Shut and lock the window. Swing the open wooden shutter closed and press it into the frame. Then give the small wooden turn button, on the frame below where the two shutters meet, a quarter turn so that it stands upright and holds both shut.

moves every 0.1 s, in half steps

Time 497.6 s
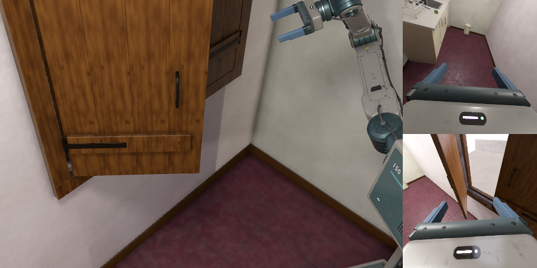C546 R564687552409541491492504600110e658725607 L629688278427543447435479573110e734727301

R503498501500500500460 L503498501
R500500496499498498460
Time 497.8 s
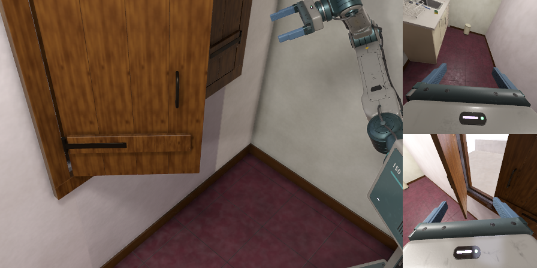C546 R564687552409541491492504600110e658725607 L629688278427543447435479573110e734727301

R494506487496496498460
R486514469492490495460
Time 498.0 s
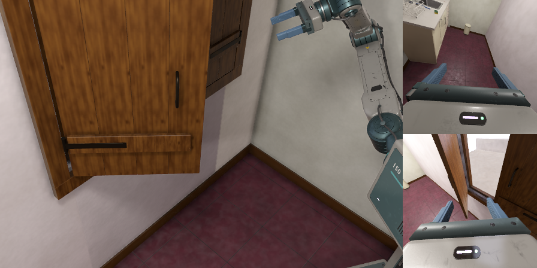C546 R563687551410542490491505599071e659724607 L630688278427543447435479573110e734727301

R476524449488484491460
R467534431481478488460
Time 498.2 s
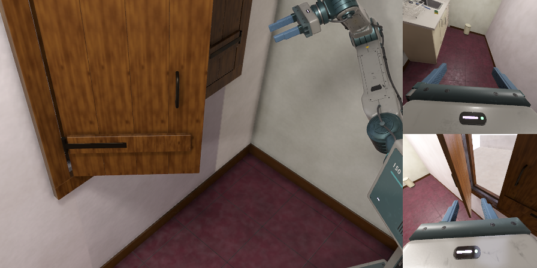C546 R561690547411544484486509599042e658723607 L630688278427543447435479573110e734727301

R460544416477472486460 L500498500
R461550409474468485468
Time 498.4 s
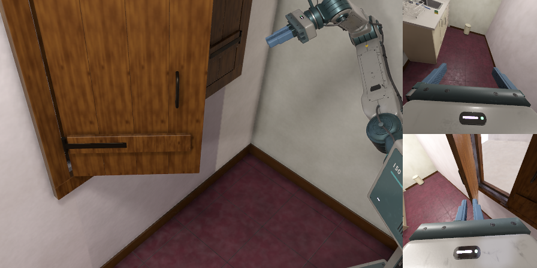C546 R557694539415546473479516596002e657720606 L630688278427543447435479573110e734727301

R461552409473464484500
R463554410472464485500
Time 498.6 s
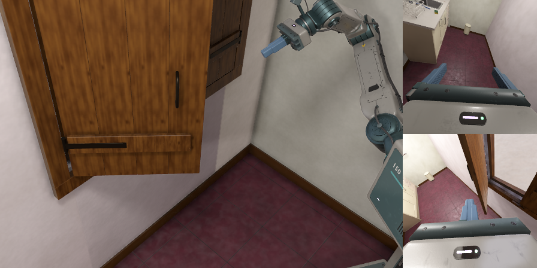C546 R554698531421547461470525592000e654720606 L629688278427543447435479573110e734727301

R465554413470464486500
R468554414469464488500
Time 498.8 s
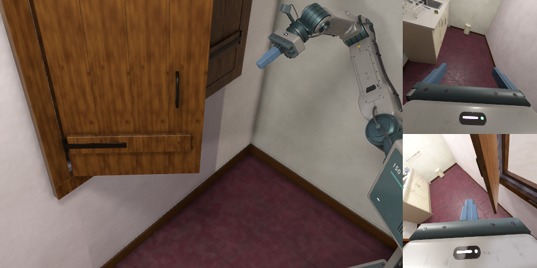C546 R551703524428547449462534586000e650720606 L629688278427543447435479573110e734727301

R469556416468466489500
R467560417467466492500
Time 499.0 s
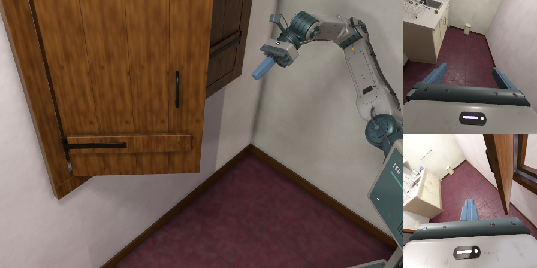C546 R548708517435543438455543578000e645723606 L629688278427543447435479573110e734727301

R467566419464468494500
R466570422463472497500
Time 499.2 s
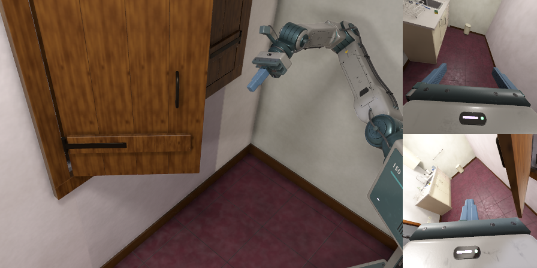C546 R545714509442537428448552568000e639727606 L629688278427543447435479573110e734727301

R467576427462476500500
R468584433463484501500e445574494
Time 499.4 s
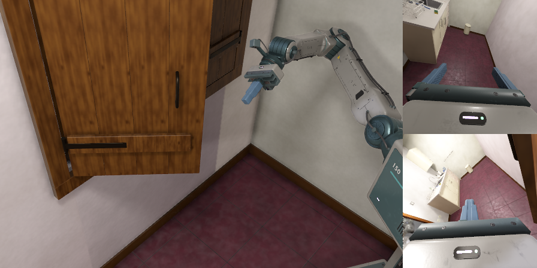C546 R542719505446531422445557561000e633734606 L629688278427543447435479573110e734727301

R470590441463490501500e446608493 Le498500497
R473592449463496501500e466578495
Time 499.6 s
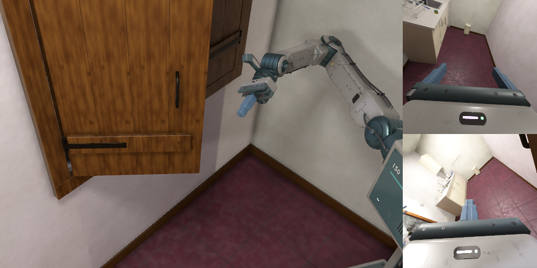C546 R539727499449522417443563552000e629742605 L629688278427543447435479573110e734726302

R477592458466500502500e483552496
R481592469467506504500e496528498 Le499502498
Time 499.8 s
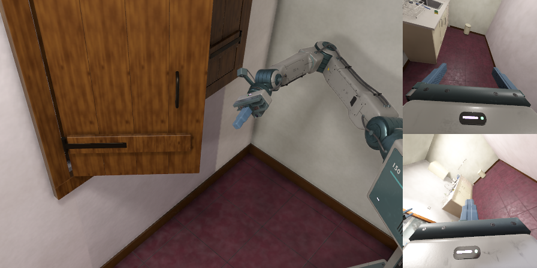C546 R537737494449511414442569543000e626748605 L629688278427543447435479573110e734727301

R487588480470514504500e500532500
R489588490472518503500
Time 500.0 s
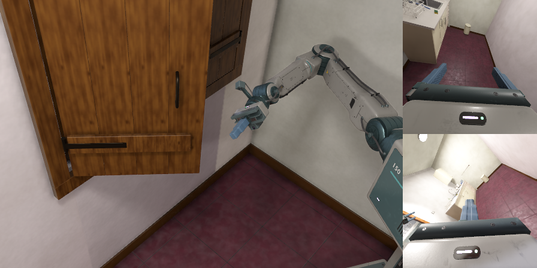C546 R535745492446502416443572539000e626751605 L629688278427543447435479573110e733727301

R492588502473524502500
R496592512471528502500
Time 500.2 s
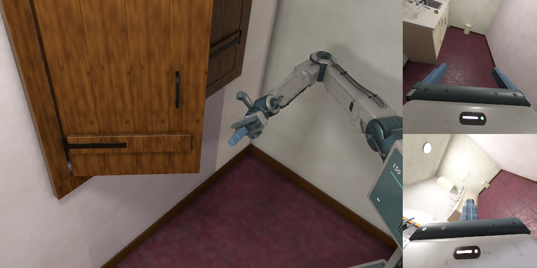C546 R534752492440495420445575536000e627758604 L630688278427543447435479573110e734727301

R498594520472534501500
R502590527473538498500
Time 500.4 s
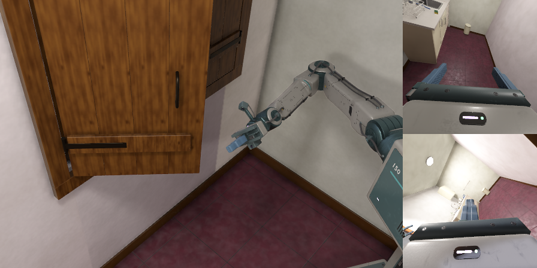C546 R534760494433488427448578535000e629768603 L629688278427543447435479573110e734726301

R504584530476542496500
R505578535477542493500
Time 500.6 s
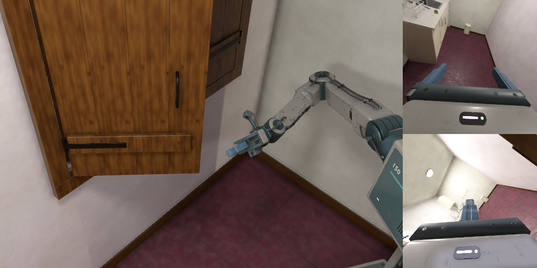C546 R534767497424484437453581535000e632779602 L629688278427543447435479573110e734726301

R505576535480542491500
R504572533481542488500
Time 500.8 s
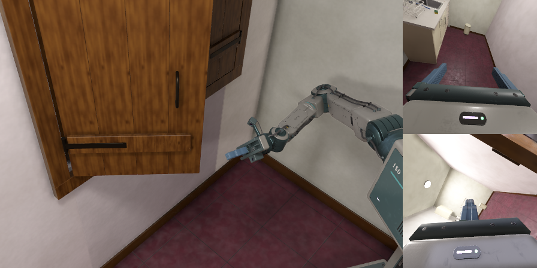C546 R535774500416482448460584536000e637792598 L629688278427543447435479573110e734726301

R502570527482542485500
R501568521481540481500
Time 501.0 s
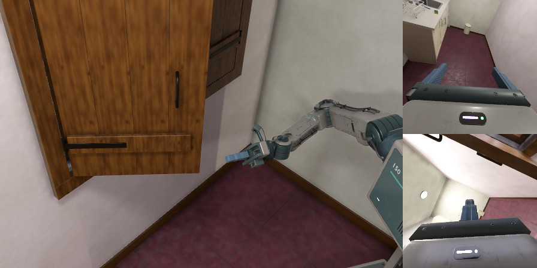C546 R535780502410484460468588535000e643806591 L629688278427543447435479573110e734726301

R496568512482538478500
R488566503481536477500
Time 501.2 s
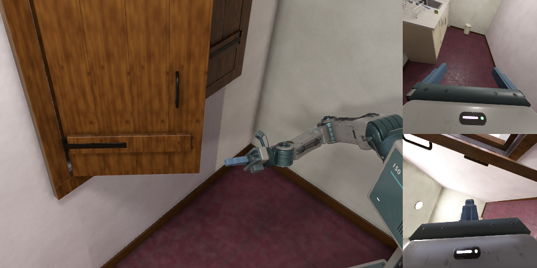C546 R534786503405488471478592533000e647819581 L629688278427543447435479573110e734726302

R473562491482536474500
R460558480482534474500
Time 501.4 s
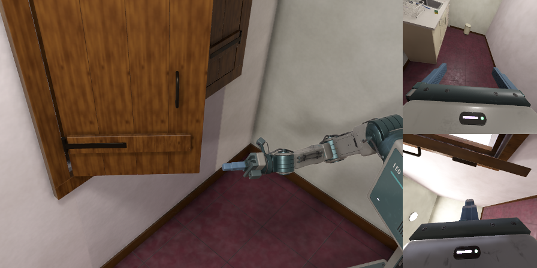C546 R532790503403492479485594531000e650832566 L629688278427543447434479573110e734726302

R444550471482532471500
R434546470484532470500
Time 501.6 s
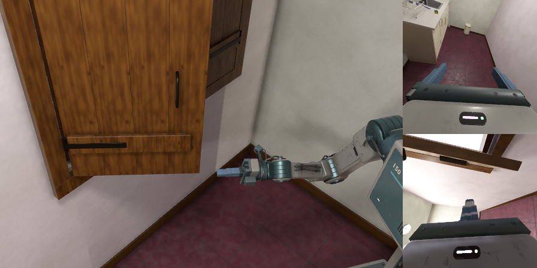C546 R527796499400501491499597525000e648842548 L629688278427543447434479573110e734726302

R427538472486532469500
R425532478489534467500
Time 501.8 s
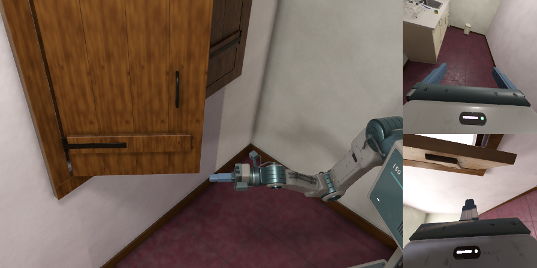C546 R520800497400510501510597521000e643847530 L629688278427544447434479573110e734726302

R427524484490534469500
R432518488492536468500
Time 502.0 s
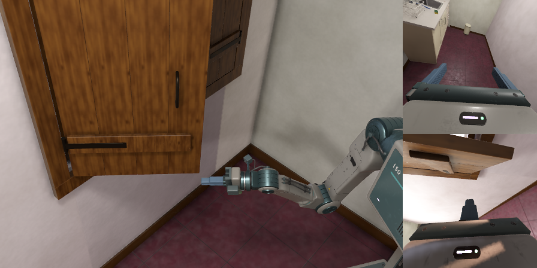C546 R514802495402520510521596517000e635848517 L629688278427543447435479573110e734726301

R439512496491536470500
R445506503491538470500
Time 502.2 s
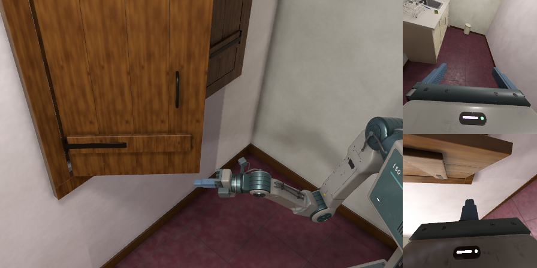C546 R508803495406529520531594512000e628846506 L629688278427543447435479573110e734726301

R452500513492538472500
R460496522495540473500
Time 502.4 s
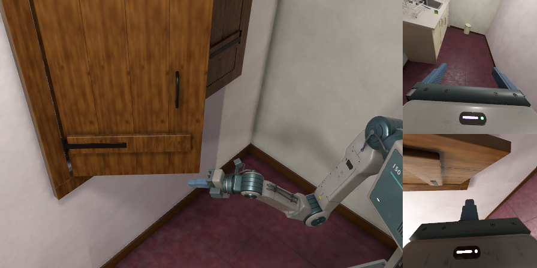C546 R504803496412537530540591506000e620843500 L629688278427543447435479573110e734726302

R468494536496540474500
R474492549497540476500
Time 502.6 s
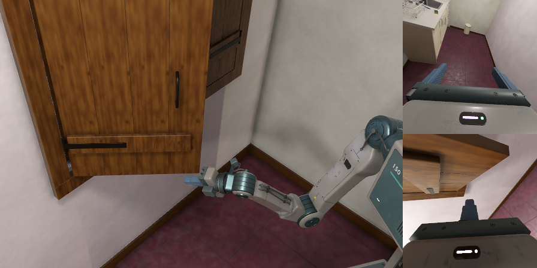C546 R501803499419544539547588500000e613839496 L629688278427543447435479573110e734726302

R484492562497534483500
R491492569498528489500
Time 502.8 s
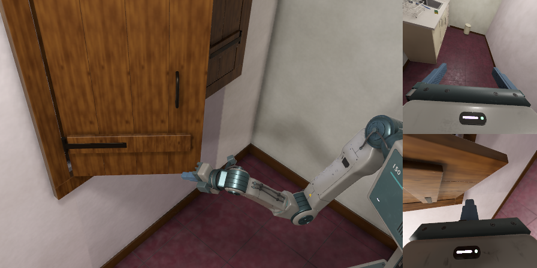C546 R499802504426548547551586494000e607836496 L629688278427543447435479573110e734726302

R498496574501518497500
R498496574503510501500 L503496505
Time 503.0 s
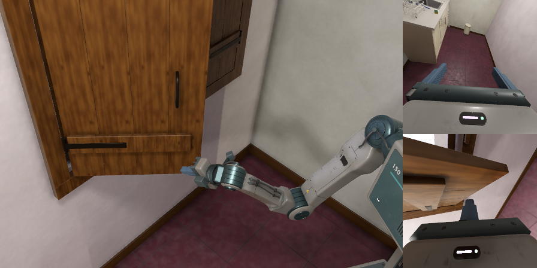C546 R499802508428549550552585492000e604835500 L629688278427543447435479573110e734726302

R499498571505504504500
R498498569503502505500
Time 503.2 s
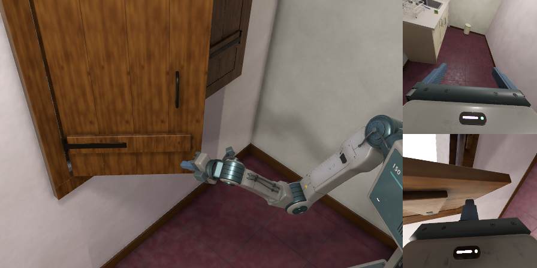C546 R499802516429547552551586492000e604835506 L629688278427543447435479573110e734726301

R497500568504502507500
R494498570504504507500
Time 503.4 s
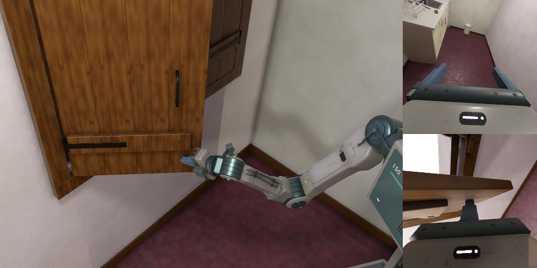C546 R499802521428545553549587493000e604835513 L629688278427543447435479573110e734727301

R488498580506504506500
R485498589506504506500
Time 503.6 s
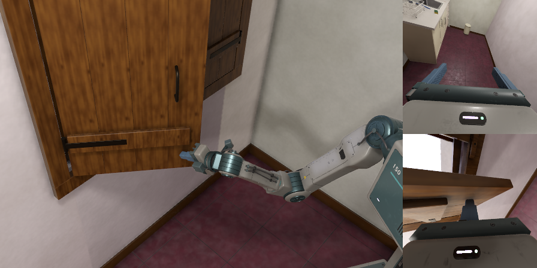C546 R497802527428543555547588494000e604834519 L629688278427543447435479573110e734726301

R477498601507504507500
R473498608506504510500
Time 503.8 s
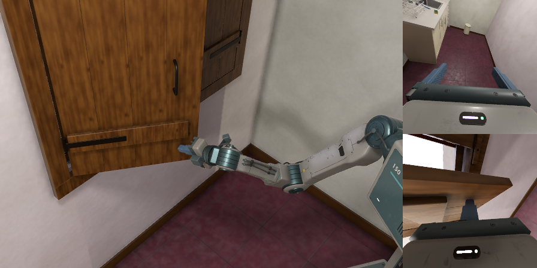C546 R495802536428540556545589495000e604833528 L629688278427543447435479573110e734726302

R466498613506506510500
R462498613506506510500
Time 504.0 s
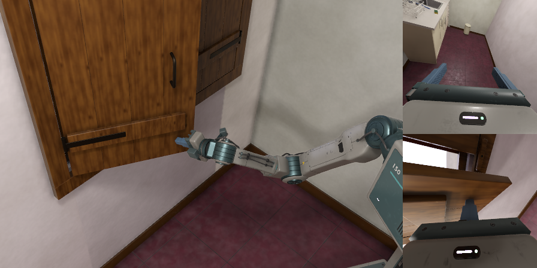C546 R492802545427537558543590496000e605830537 L629688278427543447435479573110e734727301

R453498611508506509500
R449498609509506511500
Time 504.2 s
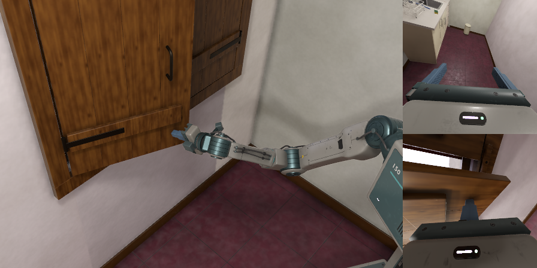C546 R488802554427534560540591497000e604827544 L629688278427543447435479573110e734727301

R443498606509506511500
R440498601508506509500
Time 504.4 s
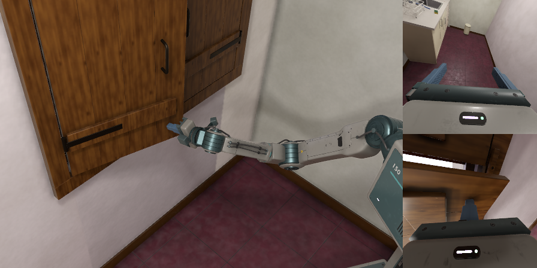C546 R483802563427530562537593499000e603824549 L629688278427543447435479573110e734727301

R439498592507504507500
R442498578507504507500
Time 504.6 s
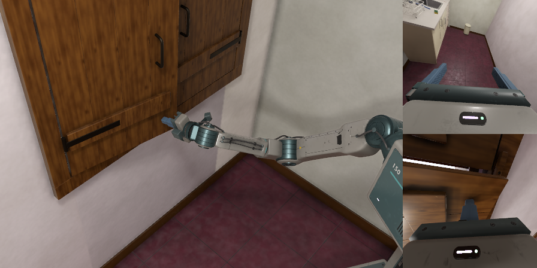C546 R478802571428527564535594500000e601821551 L629688278427543447435479573110e734727301

R450500564504504507500
R458498550504502507500
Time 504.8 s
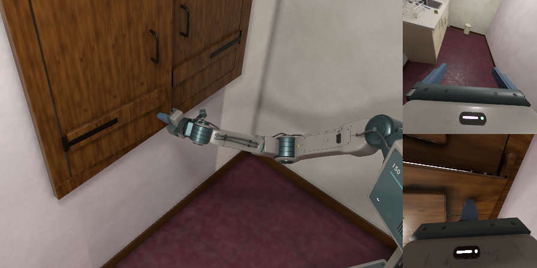C546 R474802576428525565533594501000e599819552 L629688278427543447435479573110e734727301

R465498538503502505500
R471498532
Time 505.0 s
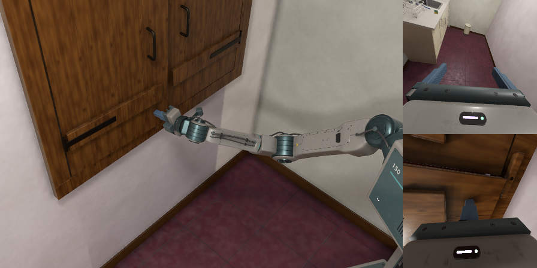C546 R470802579428523565532595502000e597817551 L629688278427543447435479573110e734727301

R475498527502502503500
R477498524
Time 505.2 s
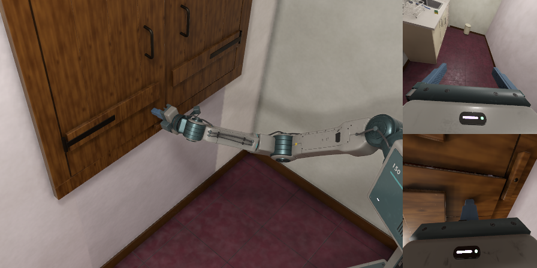C546 R468802581428522566531595503000e595816551 L629688278427543447435479573110e734727301

R481498519
R485498514501500502500
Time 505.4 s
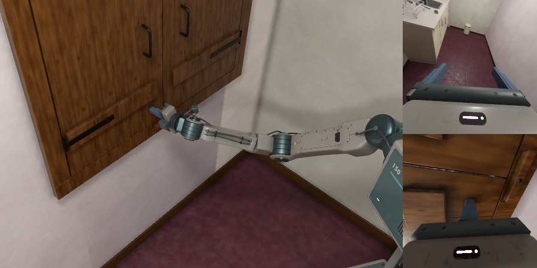C546 R467802583428522566531595503000e593815550 L629688278427543447435479573110e734727301

R492498510
hold
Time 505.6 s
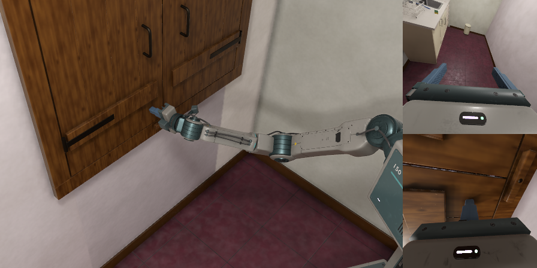C546 R467802583428521566531595503000e593815550 L630688278427543447435479573110e734727301

hold
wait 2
R501500502
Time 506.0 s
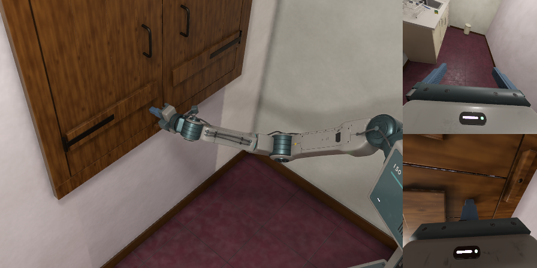C546 R467802583428521567531595503000e593815550 L630688278427543447435479573110e734726301

R511502495500498500540
R533514485500498504540
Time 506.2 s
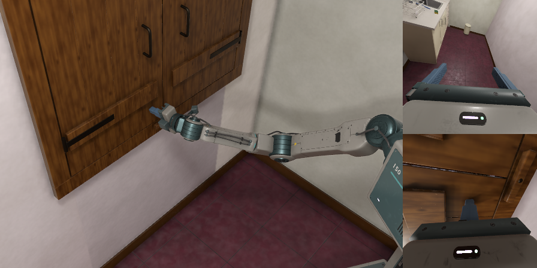C546 R467802583428521566530595503000e593815550 L629688278427543447435479573110e734726302

R556530480500500507540
R569544483499502517540
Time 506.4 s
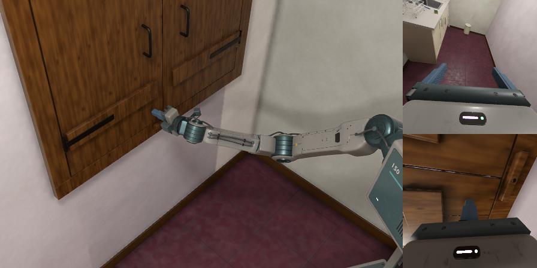C546 R469804582428520566530595503000e597818552 L629688278427544447435479573110e734727301

R571558496497502525540
R561570512497502533525 L503498501
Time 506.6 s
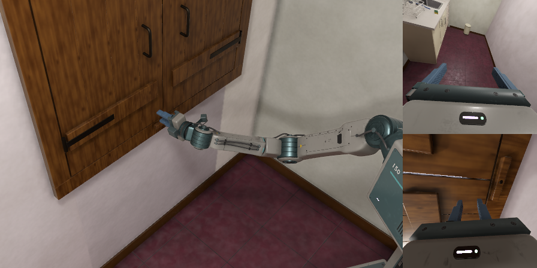C546 R477809580427516567523597502042e604821554 L630688278427543447435479573110e734727301

R552578524498502534500
R538576535497504533500
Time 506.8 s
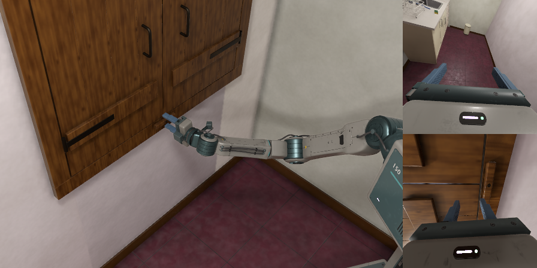C546 R481816581426509567513599501048e610825556 L629688278427543447435479573110e734727301

R526572543498504527500
R509556546497502518500 L504498502
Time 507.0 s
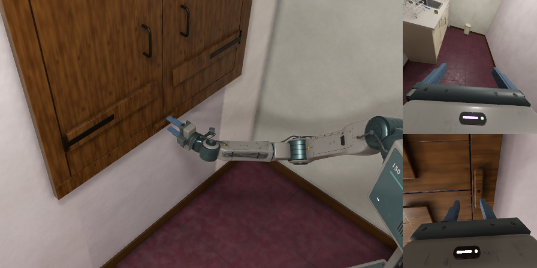C546 R483821584426504567506600501048e614826557 L629688278427543447435479573110e734726302

R494538544
R480518540
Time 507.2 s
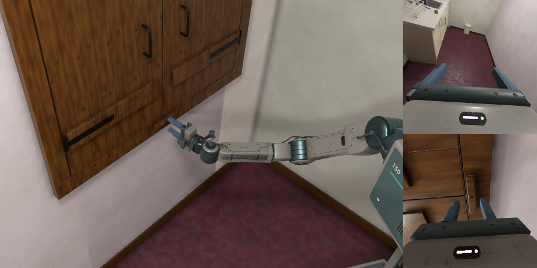C546 R484827589426500568500600500048e614826557 L629688278427543447435479573110e734727301

R473506533 L503498501
R476500526
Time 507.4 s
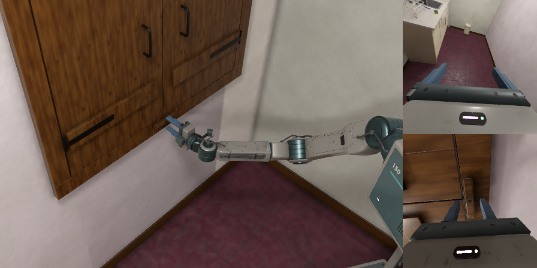C546 R482828591427500568500600500048e612825557 L629688278427543447435479573110e734727301

R482498520
R490498514
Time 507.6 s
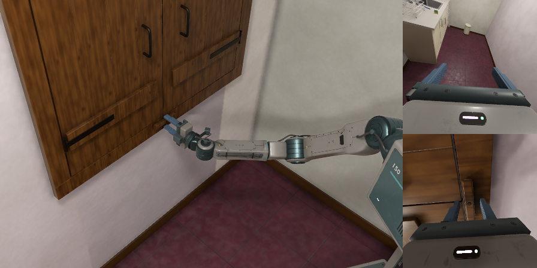C546 R479828594427500568500600500048e610824556 L629688278427543447435479573110e734727301

hold
hold
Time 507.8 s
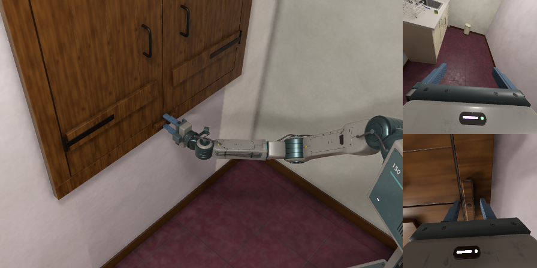C546 R479828594427500568500600500048e610824556 L629688278427543447435479573110e734727301

R502496499500500500460
R502496499500500500460
R502498499500500500460
